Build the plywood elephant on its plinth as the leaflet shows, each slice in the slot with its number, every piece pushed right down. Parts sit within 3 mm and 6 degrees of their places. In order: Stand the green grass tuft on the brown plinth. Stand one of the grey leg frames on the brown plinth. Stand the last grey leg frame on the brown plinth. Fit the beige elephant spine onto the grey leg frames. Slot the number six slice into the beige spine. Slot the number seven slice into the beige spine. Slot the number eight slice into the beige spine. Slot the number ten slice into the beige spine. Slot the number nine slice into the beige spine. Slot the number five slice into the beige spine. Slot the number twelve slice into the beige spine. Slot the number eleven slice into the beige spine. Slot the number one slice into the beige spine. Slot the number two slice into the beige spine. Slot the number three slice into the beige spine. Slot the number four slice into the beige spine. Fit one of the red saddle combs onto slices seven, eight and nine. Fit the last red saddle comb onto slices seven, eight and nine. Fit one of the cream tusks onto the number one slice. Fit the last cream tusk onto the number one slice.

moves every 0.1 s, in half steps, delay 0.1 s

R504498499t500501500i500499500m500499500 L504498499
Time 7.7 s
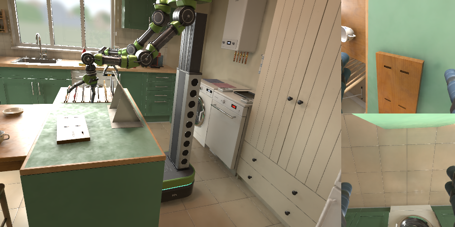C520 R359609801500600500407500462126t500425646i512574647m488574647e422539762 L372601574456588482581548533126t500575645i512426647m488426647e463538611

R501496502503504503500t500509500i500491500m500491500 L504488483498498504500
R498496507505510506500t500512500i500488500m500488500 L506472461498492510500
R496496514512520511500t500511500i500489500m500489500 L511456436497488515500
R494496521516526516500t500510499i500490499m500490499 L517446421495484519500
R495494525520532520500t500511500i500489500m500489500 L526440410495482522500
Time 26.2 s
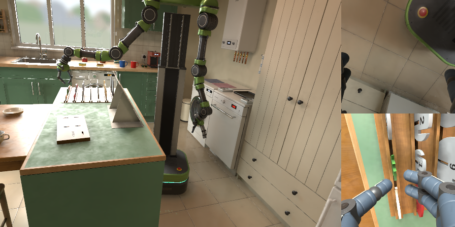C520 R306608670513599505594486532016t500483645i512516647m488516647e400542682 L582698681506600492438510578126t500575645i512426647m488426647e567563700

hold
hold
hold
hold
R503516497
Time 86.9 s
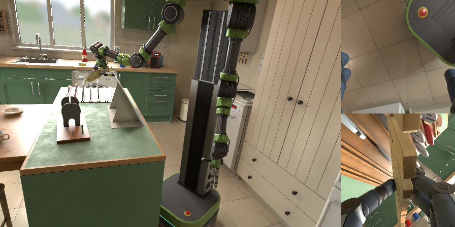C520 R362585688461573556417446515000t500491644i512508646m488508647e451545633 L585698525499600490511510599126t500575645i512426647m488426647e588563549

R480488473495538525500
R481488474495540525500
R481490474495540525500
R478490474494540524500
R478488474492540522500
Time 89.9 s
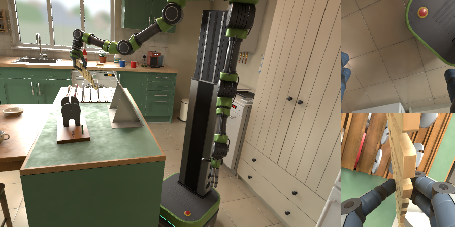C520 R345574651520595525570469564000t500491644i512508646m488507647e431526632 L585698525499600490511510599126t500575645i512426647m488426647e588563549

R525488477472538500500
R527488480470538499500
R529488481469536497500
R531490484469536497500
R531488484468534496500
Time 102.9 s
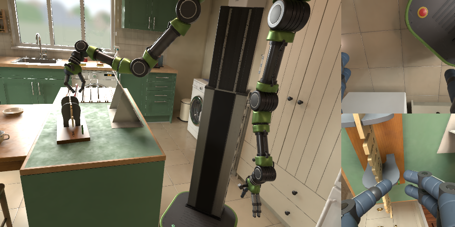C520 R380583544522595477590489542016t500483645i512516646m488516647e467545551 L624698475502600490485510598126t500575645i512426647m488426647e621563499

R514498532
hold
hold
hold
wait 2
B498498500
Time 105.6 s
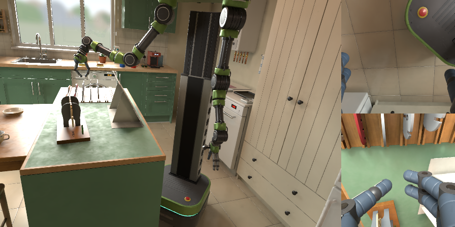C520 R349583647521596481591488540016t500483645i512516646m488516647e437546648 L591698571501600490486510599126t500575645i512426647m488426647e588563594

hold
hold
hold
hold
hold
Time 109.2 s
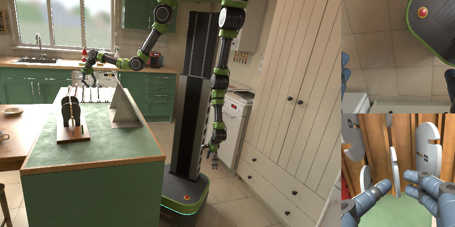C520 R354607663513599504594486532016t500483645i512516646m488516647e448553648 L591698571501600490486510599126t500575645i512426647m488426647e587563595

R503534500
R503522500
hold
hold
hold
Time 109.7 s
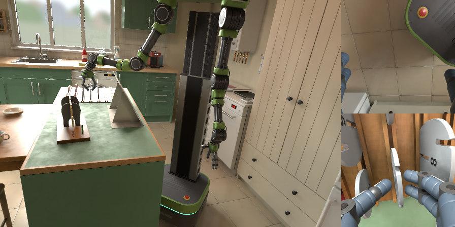C520 R354613663513599504594486532016t500483645i512516646m488516647e448553648 L591698571501600490486510599126t500575645i512426647m488426647e587563595

Rt500503500i500496500m500496500
Rt500504500i500495500m500495500
Rm500495500
Rt500504500i500495500m500495500
Rt500504500i500495500m500495500
Ri500495500m500495500
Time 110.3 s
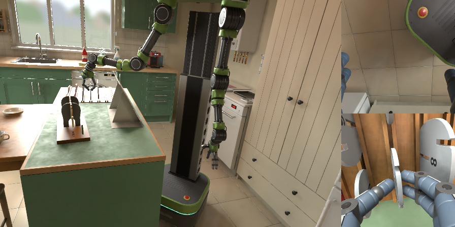C520 R354613663513599504594486532006t500487645i512510647m488510647e448553648 L591698571501600490486510599126t500575645i512426647m488426647e587563595

Rt500499501i500495500m500495500
Rt500504498i500496498m500496498
Rt500514493i500490495m500490495
Rt500523487i500485491m500484491
Rt500524487i500483491m500483491
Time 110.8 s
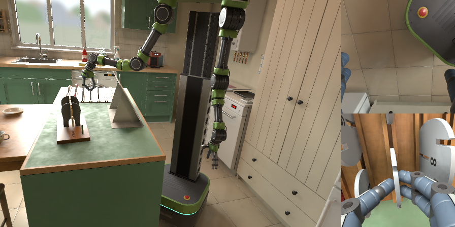C520 R354613663513599504594486532001t500489645i512507646m488507646e448553648 L591698571501600490486510599126t500575645i512426647m488426647e587563595

R503492500i500483491m500483491
R503486500
R503480500t500522488
R503474500
R503456495500498500500
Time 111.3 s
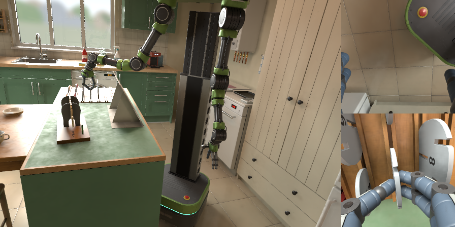C520 R354611663513599504594486532000t500490644i512507646m488507646e448553648 L591698571501600490486510599126t500575645i512426647m488426647e587563595

R504438483500494500500
R508434457500484500500
R514442426500474500500
R519452398500464500500
R522458383500458500500
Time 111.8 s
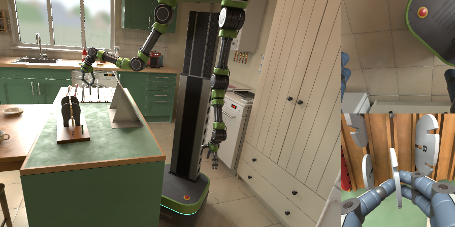C520 R355600655512599506590487541000t500490644i512507646m488507646e449554645 L591698571501600490486510599126t500575645i512426647m488426647e587563595

R521460375499456498500
R521460373499454498500
R522460374499454498500
R522458374500454500500
R522458374500456500500
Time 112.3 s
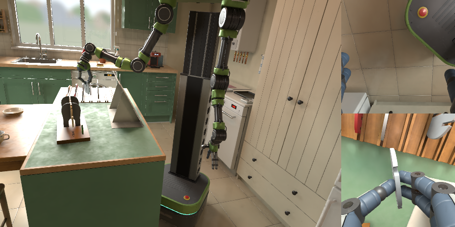C520 R359592628510599510572486568000t500490644i512507646m488507646e450555637 L591698571502600490486510599126t500575645i512426647m488426647e587563595

R522458374500456500500
R524460373499456498500
R524460373499454498500
R522460374497454500500
R522458374497454500500
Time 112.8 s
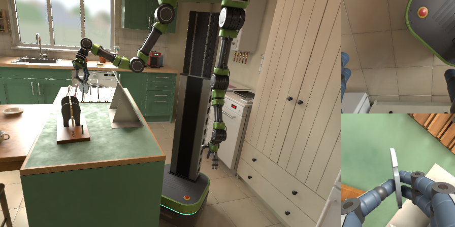C520 R363583601506599513545485588000t500490644i512507646m488507646e447552628 L591698571501600491486510599126t500575645i512426647m488426647e587563595

R524460376499456498500
R522458374500456500500
R524460373500456500500
R524458373498454501500
R524460373500454500500
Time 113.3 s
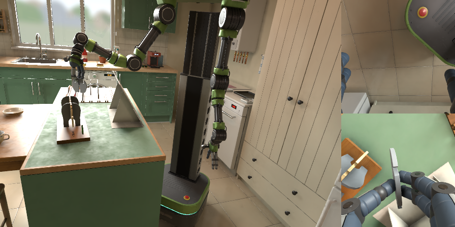C520 R368575572501599515511485598000t500490644i512507646m488507646e442547616 L591698571501600491486510599126t500575645i512426647m488426647e587563596

R524462376500454500500
R524466373499454498500
R522468374497454500500
R524470376497456500500
R522474380498458501500
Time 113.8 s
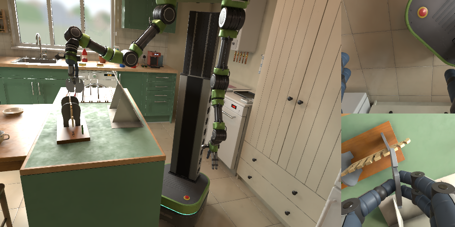C520 R371568547497599514481485597000t500490644i512507646m488507646e436537602 L591698571501600491486510599126t500575645i512426647m488426647e587563596

R521492394500462500500
R519512414500468500500
R513530444500478500500
R508536469498488501500
R504526489
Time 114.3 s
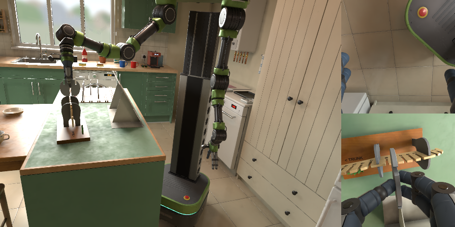C520 R375570528494599514458485589000t500490644i512507646m488507646e434529592 L591698571501600491486510599126t500575645i512426647m488426647e587563596

R503514497
Rm500482490
hold
hold
R501502502497500497500
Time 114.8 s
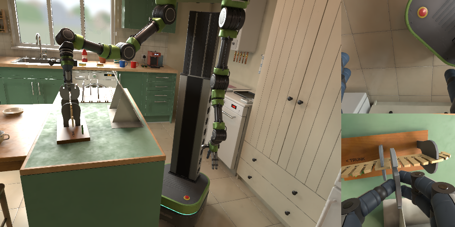C520 R375573527493599513457485589000t500490644i512507646m488507646e435529592 L591698571501600490486510599126t500575645i512426647m488426647e587563596

R500506503
R500512503497498497500
R500516503
hold
R503506503
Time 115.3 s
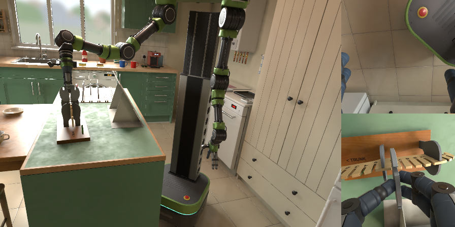C520 R374575527495599512456487589000t500490644i512507646m488507646e434529592 L591698571501600490486510599126t500575645i512426647m488426647e587563596

hold
hold
hold
R501510502
R501524502
R501540502
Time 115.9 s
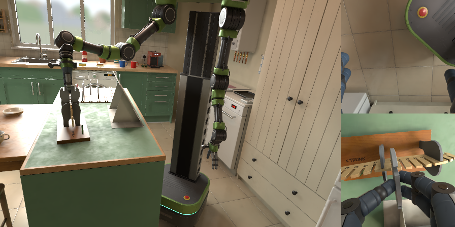C520 R374577527495599512456487589000t500490644i512507646m488507646e434529592 L591698571501600490486510599126t500575645i512426647m488426647e587563596

R503546503500502500500
R504542502
R504534502
R504526502500500500500
R503524503
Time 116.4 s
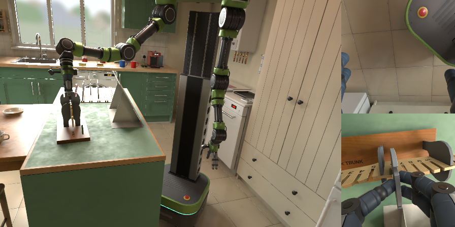C520 R374586527495599512457487589000t500490644i512507646m488507646e435530593 L591698571501600491486510599126t500575645i512426647m488426647e587563596

R501526502
R501526502
R501518502
hold
hold
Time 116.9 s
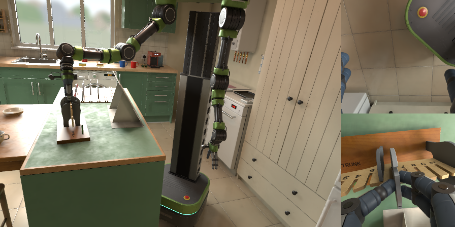C520 R374591527495599512457487589000t500490644i512507646m488507646e435530592 L591698571501600491486510599126t500575645i512426647m488426647e587563596

R504498502
hold
hold
Rt500511495i500491496m500491496
R501500502t500499500i500499500m500499500
Rt500498500i500501500m500501500
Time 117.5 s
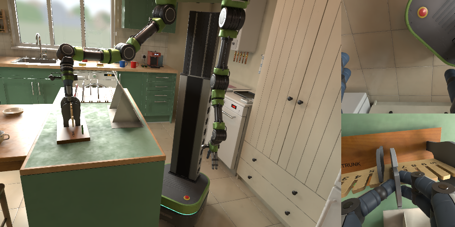C520 R374591527495599512457487589001t500489644i512508646m488508646e435530593 L591698571501600491486510599126t500575645i512426647m488426647e587563596

R501498502t500498500i500503500m500503500
R501496502t500497500i500504500m500504500
R501494502t500497500i500504500m500504500
R503488500i500504500m500504500
R504484502i500504500m500504500
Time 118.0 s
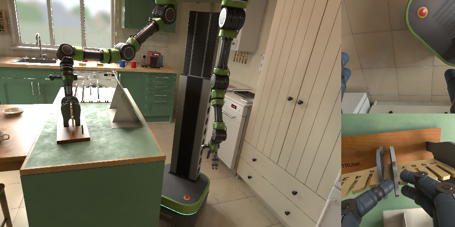C520 R374591527495599512457487589010t500485644i512512646m488512646e435530592 L591698571501600491486510599126t500575645i512426647m488426647e587563596

R504480502t500499501m500504500
R503478503t500499501
R501474504t500499501i500502500
R501470507
R500470513
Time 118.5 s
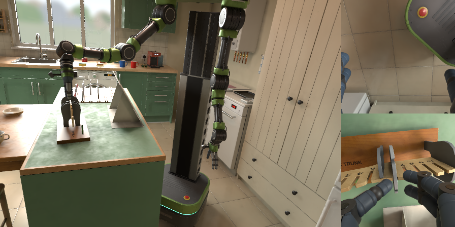C520 R374586527495599512457487589015t500483645i512516646m488516646e435530593 L591698571501600491486510599126t500575645i512426647m488426647e587563596

R501472517
R500486521
R498500520
R499516514
R501524507
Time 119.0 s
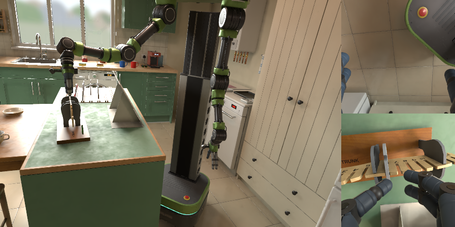C520 R374584531495599512457487589016t500483645i512516646m488516646e435532595 L591698571501600490486510599126t500575645i512426647m488426647e587563596

R503528503
R504528502
R503522500
R501514502
R501506502
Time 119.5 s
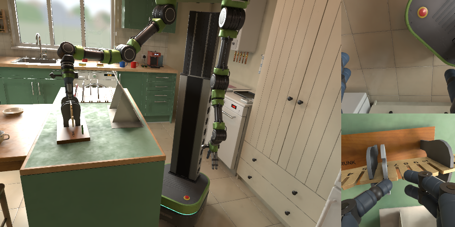C520 R374590531495599512457487589016t500483645i512516646m488516646e435532595 L591698571501600491486510599126t500575645i512426647m488426647e587563596

hold
hold
hold
R502476506
R500454513498502501500
R497444537497508503500
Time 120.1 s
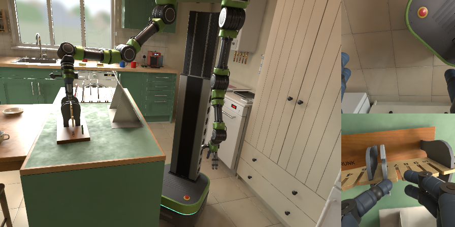C520 R373587531495599512457487589016t500483645i512516646m488516646e435533595 L591698571501600491486510599126t500575645i512426647m488426647e587563596

R490452563497516505500
R484474597498524507500
R480492616498530510500
R476506630498534510500
R475512636496534511500
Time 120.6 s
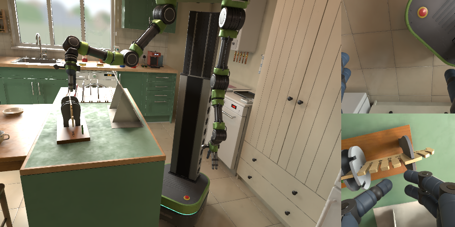C520 R370582550492599511473487596016t500483645i512516646m488516646e440543608 L591698571501600490486510599126t500575645i512426647m488426647e587563596

R475512636497534513500
R475512636499534514500
R475512636500536513500
R475512636500536513500
R475512636502536512500
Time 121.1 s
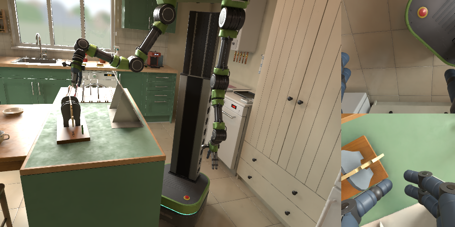C520 R364585579486598512500488599016t500483645i512516646m488516646e448552622 L591698571501600490486510599126t500575645i512426647m488426647e587563596

R475512636503534513500
R475510636503534513500
R475512636503534513500
R474510634503534513500
R474512634505536512500
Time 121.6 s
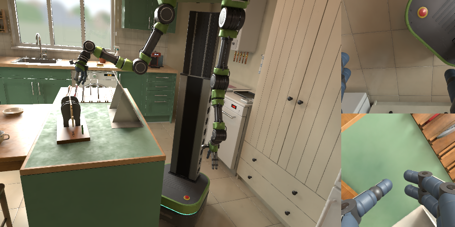C520 R358588607481597517526488596016t500483645i512516646m488516646e454556632 L591698571501600490486510599126t500575645i512426647m488426647e587563596

R474512634505536512500
R475512636505536512500
R474510634506534513500
R474510634507534512500
R476512633507534512500
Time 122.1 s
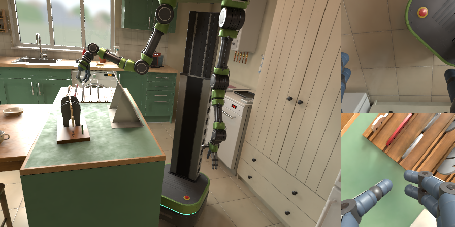C520 R352590636478594526550488586016t500483645i512516646m488516646e457557639 L591698571501600490486510599126t500575645i512426647m488426647e587563595

R477512634509536511500
R477512634509536511500
R474510634509536511500
R474510634509534511500
R474510634509534511500
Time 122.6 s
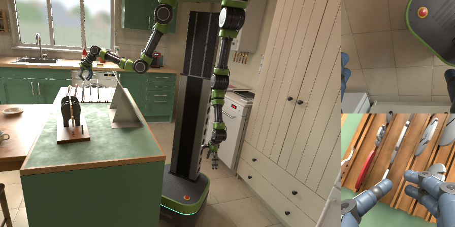C520 R346593667480591537573488567016t500483645i512516646m488516646e454556645 L591698571501600490486510599126t500575645i512426647m488426647e587563595

R474512634509534508500
R474510634509534508500
R473510632511534507500
R473510632512534508500
R473510632514536507500
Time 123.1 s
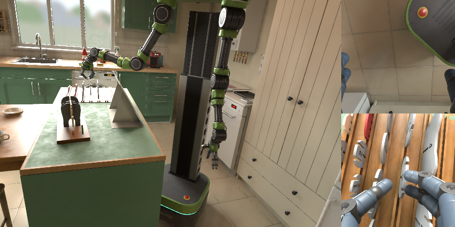C520 R340596693486587547587488548016t500483645i512516646m488516646e446552652 L591698571501600490486510599126t500575645i512426647m488426647e587563595

R474512631514534507500
R475516620512532505500
R480524603509526505500
R487532571505518503500
R493538542504512502500
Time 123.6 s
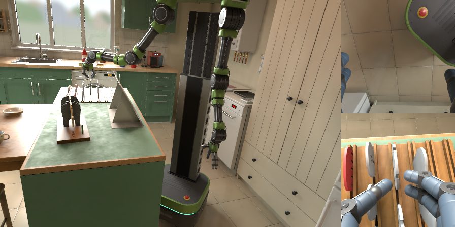C520 R335601718494583556596488527016t500483645i512516646m488516646e436544660 L591698571501600490486510599126t500575645i512426647m488426647e587563595

R499528517
R501514504501502502500
hold
hold
hold
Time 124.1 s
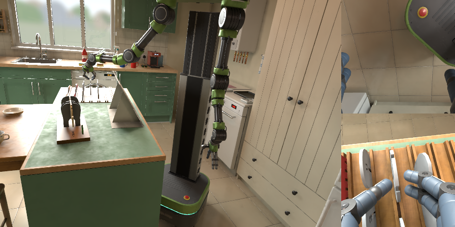C520 R335604720495582556596489525016t500483645i512516646m488516646e434542661 L591698571501600490486510599126t500575645i512426647m488426647e587563595

R502500499
R502506499
R502520499
R502534499
R503540500
R503538500
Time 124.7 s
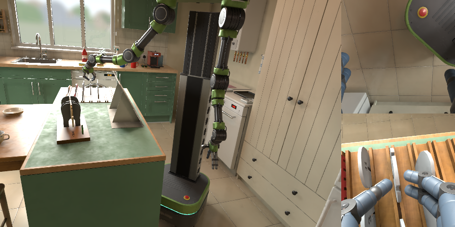C520 R335608720495582557596489525016t500483645i512516646m488516646e433541662 L591698571501600490486510599126t500575645i512426647m488426647e587563595

R503526500
hold
hold
hold
Rt500504500i500496500m500497500
Rt500505500m500496500
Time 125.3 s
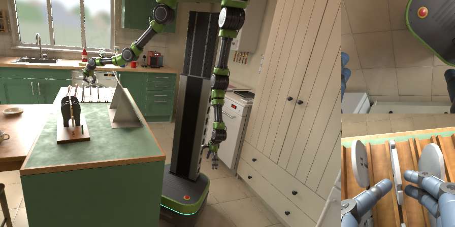C520 R335613720495582556596489525015t500483645i512516646m488516646e432540662 L591698571501600490486510599126t500575645i512426647m488426647e587563595

Rt500505500i500496500
Rt500505500i500496500m500496500
Rt500505500i500496500m500496500
Rt500505500i500496500m500496500
Rt500501500i500499500m500500501
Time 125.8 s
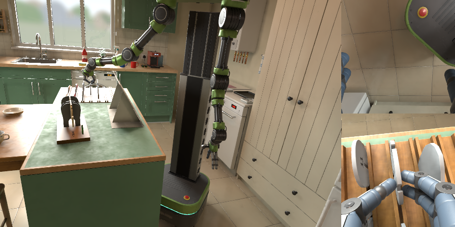C520 R335613720495582556596489525003t500490646i512511647m488511647e432540662 L591698571501600490486510599126t500575645i512426647m488426647e587563595

Rt500509495i500493497m500493497
Rt500518489i500486493m500486493
Rt500524485i500481490m500480490
Rt500522487
R503492500
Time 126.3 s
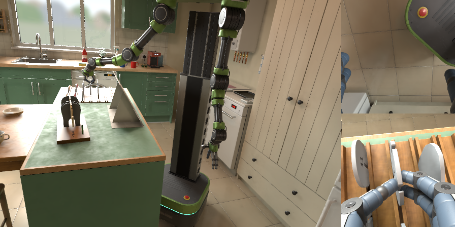C520 R335613720495582556596489525000t500493644i512510646m488510646e432540662 L591698571501600490486510599126t500575645i512426647m488426647e587563595

R503486500
R503480500
R503472497500498500500
R505454493
R507432486500496500500
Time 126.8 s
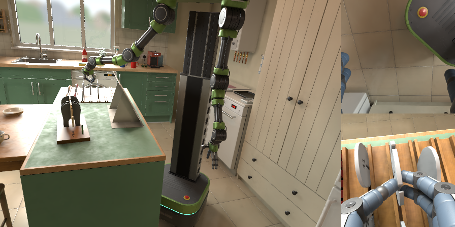C520 R335609719495582556596489525000t500493644i512510646m488510646e433542662 L591698571501600490486510599126t500575645i512426647m488426647e587563595

R511408470500492500500
R517394449500486500500
R522398424500480500500
R527412404500476500500
R531436388500472500500
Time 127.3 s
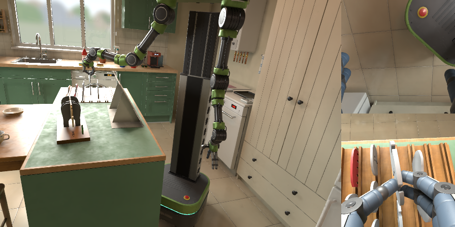C520 R338589708488582555593489536000t500493644i512510646m488510646e442549656 L591698571501600490486510599126t500575645i512426647m488426647e587563595

R534458375502468499500
R536474368502466499500
R537480367502464499500
R537482367499464498500
R537482367499464498500
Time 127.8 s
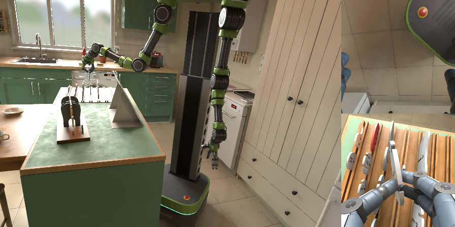C520 R344582681475582552581489557000t500493644i512510646m488510646e455556646 L591698571502600491486510599126t500575645i512426647m488426647e587563595

R536484365499466498500
R536484365500466500500t500520489i500481491m500481490
R536482365500466500500
R537482367500464500500
R537482367499464498500
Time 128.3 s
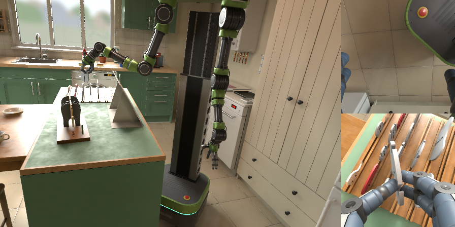C520 R351579652463582544564488576000t500493644i512510646m488510646e464560640 L591698571501600490486510599126t500575645i512426647m488426647e587563595

R537482367499464498500
R536482368497464500500
R536482368498464501500
R536482368498464501500
R536482368500464500500
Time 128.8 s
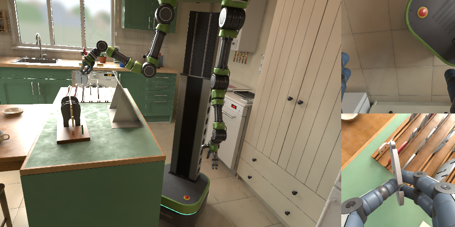C520 R358575623453582533542488590000t500493644i512510646m488510646e470561636 L591698571501600491486510599126t500575645i512426647m488426647e587563595

R536482368500464500500
R536480368499464498500
R536480368499464498500
R536480368499464498500
R537482370500464500500
